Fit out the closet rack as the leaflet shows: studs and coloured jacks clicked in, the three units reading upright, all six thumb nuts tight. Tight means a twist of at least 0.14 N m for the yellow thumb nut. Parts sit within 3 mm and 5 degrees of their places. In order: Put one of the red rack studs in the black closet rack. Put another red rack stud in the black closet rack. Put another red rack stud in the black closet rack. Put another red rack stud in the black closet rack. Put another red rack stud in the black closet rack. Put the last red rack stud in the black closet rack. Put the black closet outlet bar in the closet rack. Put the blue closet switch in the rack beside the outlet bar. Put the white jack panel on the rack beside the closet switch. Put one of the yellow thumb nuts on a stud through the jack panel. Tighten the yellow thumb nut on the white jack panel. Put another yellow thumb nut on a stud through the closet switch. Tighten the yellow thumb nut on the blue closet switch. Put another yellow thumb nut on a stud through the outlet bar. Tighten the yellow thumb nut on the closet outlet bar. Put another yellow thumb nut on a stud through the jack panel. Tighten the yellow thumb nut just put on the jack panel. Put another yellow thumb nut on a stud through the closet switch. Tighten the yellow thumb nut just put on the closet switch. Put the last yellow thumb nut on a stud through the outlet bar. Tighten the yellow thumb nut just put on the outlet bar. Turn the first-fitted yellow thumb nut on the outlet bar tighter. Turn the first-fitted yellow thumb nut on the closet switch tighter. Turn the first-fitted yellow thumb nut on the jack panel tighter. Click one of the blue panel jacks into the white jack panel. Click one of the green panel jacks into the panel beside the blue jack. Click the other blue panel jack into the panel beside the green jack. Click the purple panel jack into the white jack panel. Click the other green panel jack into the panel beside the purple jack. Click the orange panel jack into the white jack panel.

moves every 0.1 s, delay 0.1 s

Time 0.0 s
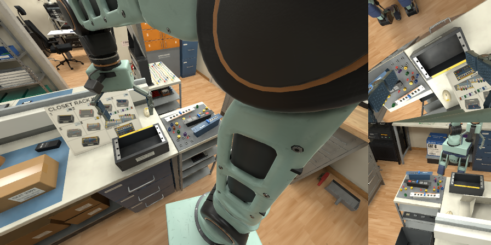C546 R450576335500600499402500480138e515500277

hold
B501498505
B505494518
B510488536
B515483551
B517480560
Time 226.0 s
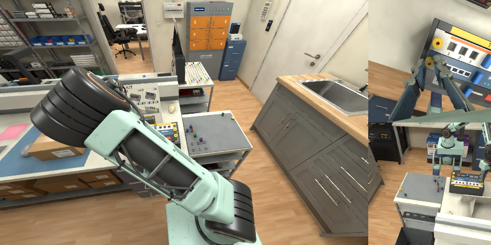C547 R428634362501600499583500556019e461531289

R500500499500508500500
hold
hold
R500500499500499499510
hold
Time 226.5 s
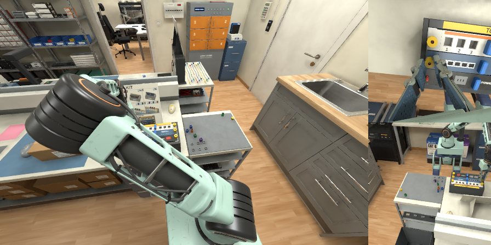C547 R428634362501600499587500550019e460531288

R500500499500499500500
hold
R501500501500491500500
R500500500500469500500
R500500500500451500500
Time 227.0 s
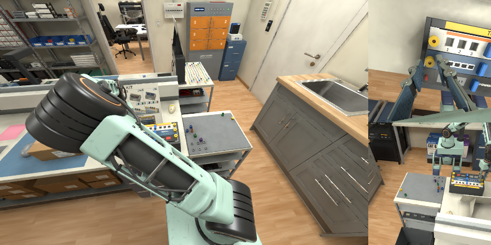C546 R428634362501600499574500567029e462530290

R500499501500444500500
R500499501500443500500
R500500500500444501500
R500500500499443501500
R500499500500443500500
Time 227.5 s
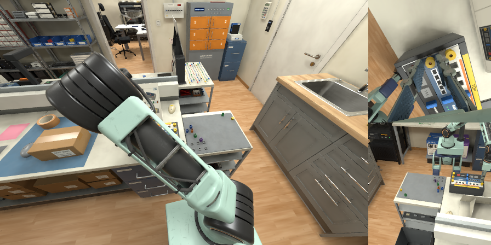C546 R427634362501600499477501597029e469525296

R500500500500444500500
R500500500500444501500e510496509
R500500501500443501500
R500500500500444500500
R500500500500444500500
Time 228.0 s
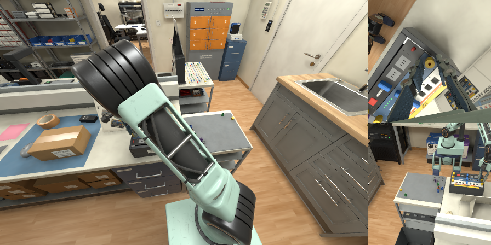C546 R428634362500600500404500527029e475523301

R500500500500444500500
R500500500500443500500
R500500500499443500500
R500500500499443500500
R501500500500444500500
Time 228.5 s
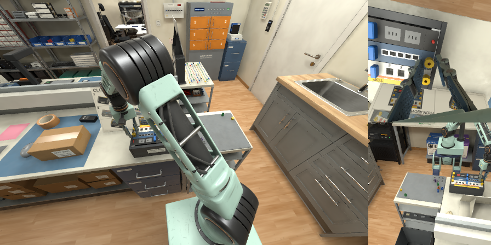C546 R428634362500600499431499428029e481522307

R500499500500444501500
R500500500500444501500
R500500501500443500500
R500500500500444500500
R500500500500452500471
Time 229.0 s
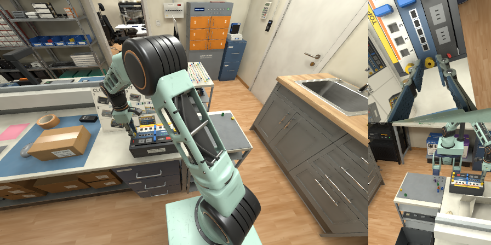C546 R428634362500600499529499404029e487522314

R500500500500474500500
R500500500500493500500
R500500499
hold
hold
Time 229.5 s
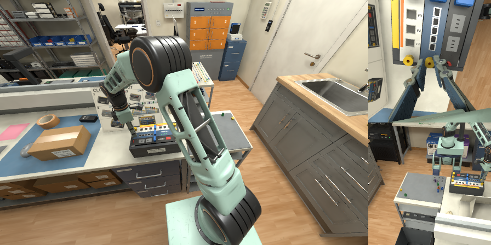C547 R428634362500600499550499414019e488522315

R500500499500509500500e496499496
R500500499500532500500
R500500499500551500500
R500500499500557500500
R500500499500559500500
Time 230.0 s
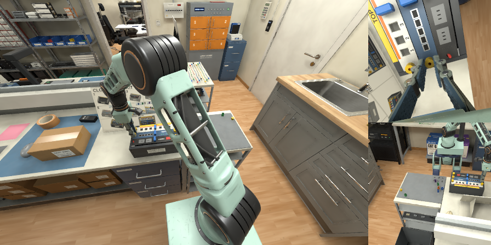C547 R428634362500600499488499401019e485522311

R500500499500558500500
R500500499500558500500
R500500500500558500500
R500500500499559499500
R500500500499559499500e485503487
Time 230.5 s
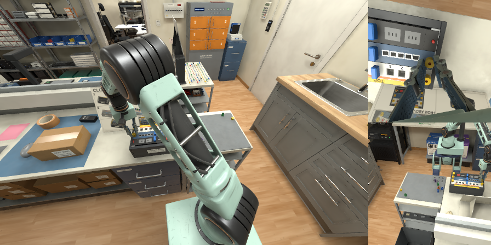C546 R428634362500600499406500466019e479522305

R500500499500559500500
R500500499501558499500
R500500499500558499500
R500500499500559499500
R500500499500559499500
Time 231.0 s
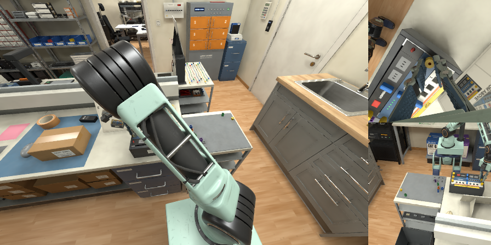C547 R428634362500600500427500568019e472524298

R500500499500560499500
R500500499500559499500
R501500499500558499500
R501500499500559499500
R501500499500559499500e485511487
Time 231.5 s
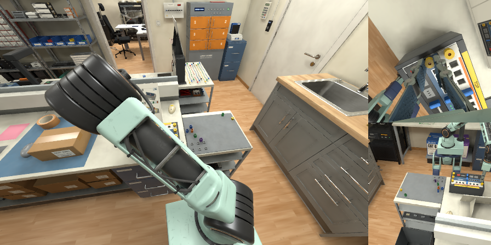C547 R428634362501600499529500596019e466527293

R501500498500554499500
R500500498500541499500
R500500498500530499500
R500500498500526500500
R501502498499526499500e479520485
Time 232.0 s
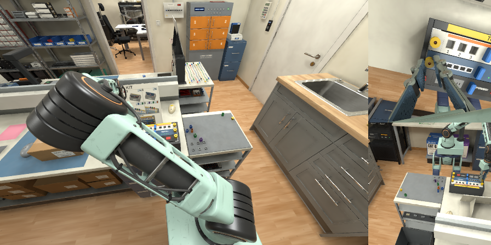C547 R428634362501600499585500553019e461531288

R500501499499521500500e471529480
hold
hold
hold
R500501499500500499510
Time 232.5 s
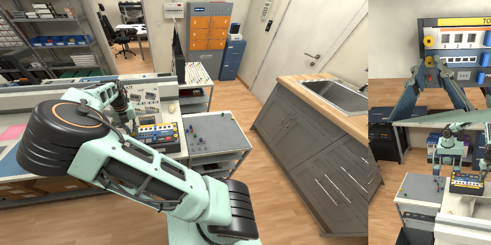C546 R428634362500600499593500537020e453538283

R500501499500500499508
hold
hold
R501496501
R501489501e501499498
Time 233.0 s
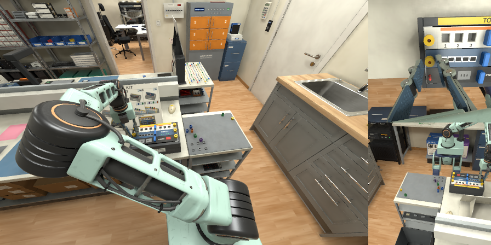C546 R428634362501600499593499537028e453538283

R508485504500499500508e503496499
R520486508500496500500e507491502
R537489514500491500500
R550493519500485500500
R558496521500481500500
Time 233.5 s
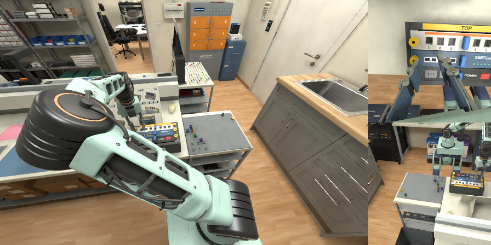C546 R442627368501600499587499549036e459532286

R559499521500478500500
R560500521500476500500
R561501522500474499500e522489524
R561502522500473499500e522492525
R560503522500472500500e525493527
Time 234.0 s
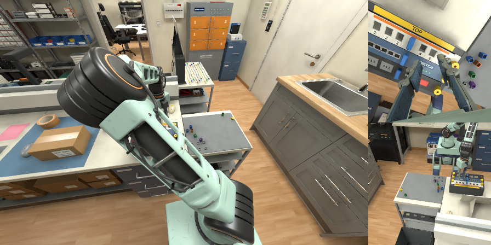C546 R475628379501600499557500582036e472524298

R561504522500471500500
R561504522500470499500
R560504522501469499500
R560505521501469500500
R561506521500469500500
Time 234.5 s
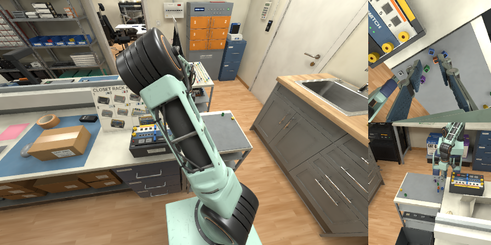C546 R508630391501600500503500600036e488522314

R560507522500469500500
R560508522500469500500
R560508521501469500500e532510527
R560508521501470500500
R559509521501471500500
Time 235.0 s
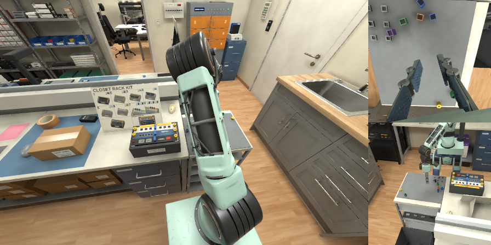C546 R541634403500600500448500585036e507527331

R561510521501471500500
R559511520501473500500
R558512521501475499500
R557514521501476500500
R553516519501479500500
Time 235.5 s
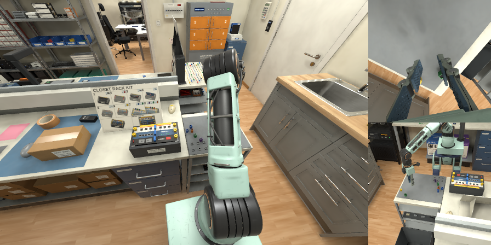C546 R573641414499600500413500549036e531541344

R546517516501483500500
R536517513501487499500
R526517510501491499500
R516515506501494500500
R507512503
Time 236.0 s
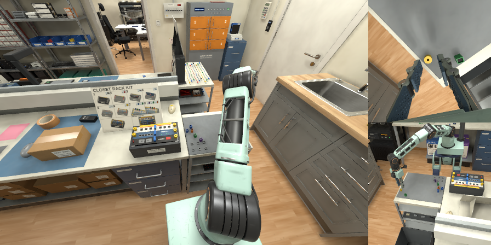C547 R591650420499600500404499528036e547556349

R502508502
hold
hold
hold
R500505499500500499494
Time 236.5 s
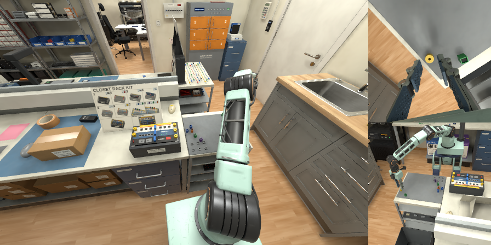C546 R592652421499600500404499528036e547557349

R500511500500499499500
R500514500
R500512500
R500509500
R500506500500500500470
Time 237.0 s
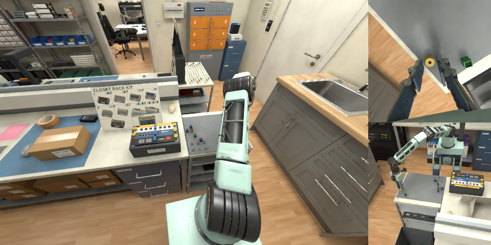C546 R592658421500600500404500527030e547559350

R500503500
hold
hold
hold
hold
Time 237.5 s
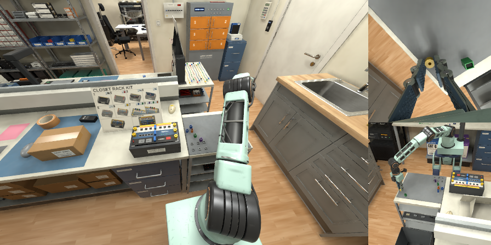C546 R592659421500600500404500527020e547560350

R500499500
R498493500e494497500
R495486498500499500500
R482478492500492499500
R469473486500483499500
R456472482499475500500
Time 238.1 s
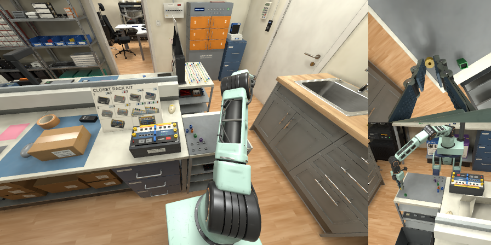C547 R586652418501600501402500519020e539549347

R449475479499470500500
R446479477499466500500
R444481476499463500500
R447484477498463500500
R448486478498462500500
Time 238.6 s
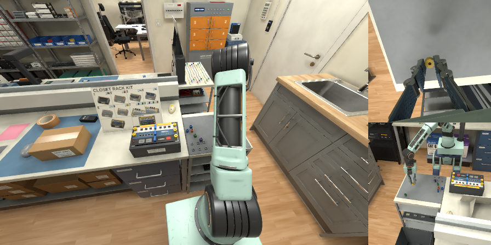C546 R558640406501600501409501459020e526527333

R451487479499463500500
R452488480499463500500
R453489480499462500500
R454490481499463500500
R454490481499463501500e490488481
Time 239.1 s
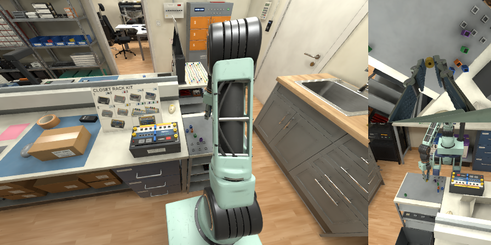C546 R532633395501600501458501409020e521516319

R454491481499463501500
R455492481499463500500
R456492481499463500500
R455492481499462500500
R455493481499463500500
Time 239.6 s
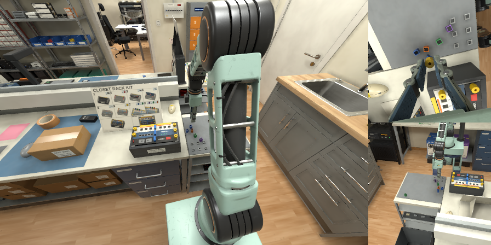C546 R507628385500600500528500404020e517510310

R454494480499463500500
R453494480499462501500
R453494480500462501500
R451494480500463501500
R451495479500464500500
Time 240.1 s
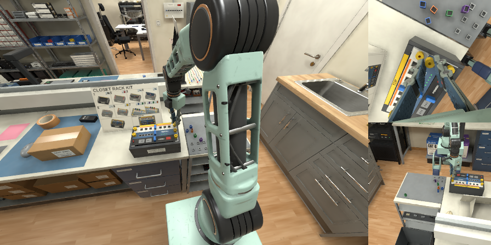C546 R482625374500600500584500446020e513509306

R449495479499463500500
R447496478499462500500
R446497477499463501500
R445499476500466501500
R446501477500468501500
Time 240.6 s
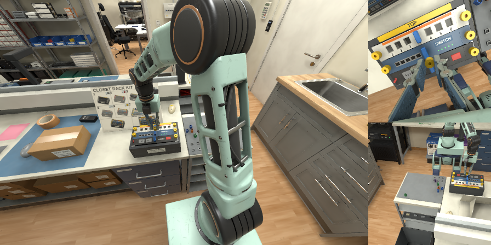C546 R454622362501600499599499513020e506511307

R450504478499472501500e479510506
R458507482499478501500
R469510487500484501500
R479513491500489501500
R489512495500495501500
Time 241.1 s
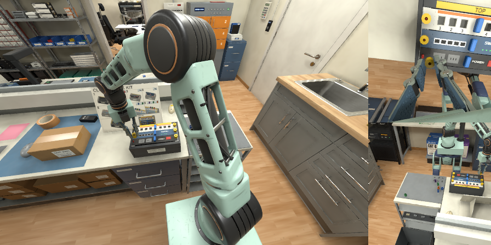C546 R431626352501600498584500554020e496516311

R496509498
R500505500
hold
R500500500
hold
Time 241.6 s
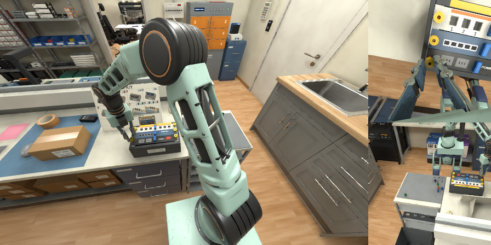C546 R429629351500600498583501556020e495517312

R500500500500499500500
R500500501501494500500
R500501500501489500500
R500504500500486500500
R500506500500486500500
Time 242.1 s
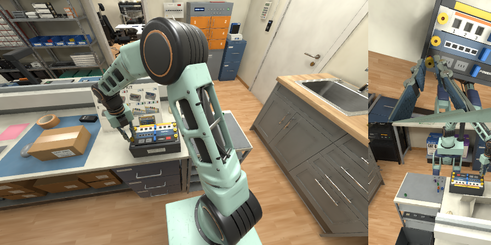C546 R429630351501600499574500567020e495518313

R500507501500486500500
R500509500500487500500
R500508500500492500500
R500505499
R500503499
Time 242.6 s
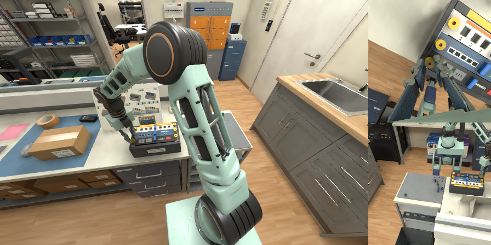C546 R429633351501600500561500579020e495519315

R500503500500504500500
R500503500500525500500
R500503499500547500500
R500503499500558500500
R500503499500560500500
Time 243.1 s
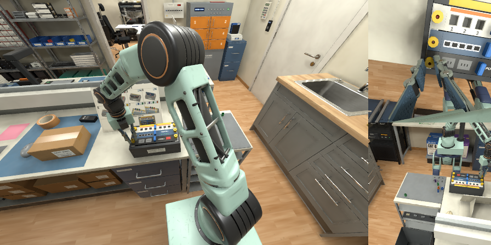C546 R429633351500600500594500533020e492518312

R499503499500560500500
R499503499499561500500
R499503499499560500500
R499503499500560500500
R499503499500561500500
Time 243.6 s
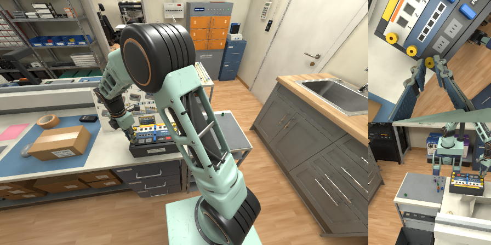C546 R429633351500600499571499430020e488517306

R499503499500561500500
R499503499500561499500
R498503499499560499500
R499503499500560500500e487502488
R499503499500560500500
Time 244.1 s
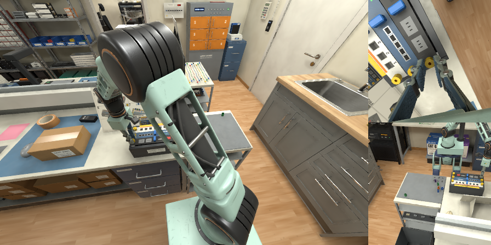C546 R429633351501600499468499405020e482517300

R499503499500561500500
R499503500500561500500
R499503500500560500500
R499503500500561500500e486504487
R499503500500561500500
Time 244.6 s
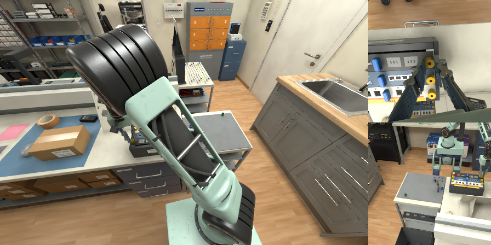C546 R429633351500600499401500489020e477518294

R499503500500560500500
R499503500500560499500
R499503500500560499500
R499503499500560500500
R500503499500560500500e485509486
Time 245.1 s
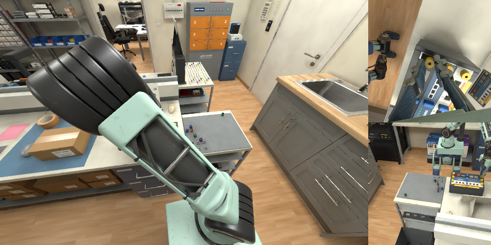C546 R429633351500600499446501584020e471521288

R500503499500561499500
R500503499500561499500
R500503499500561499500
R500503499500561499500
R500503498500561499500
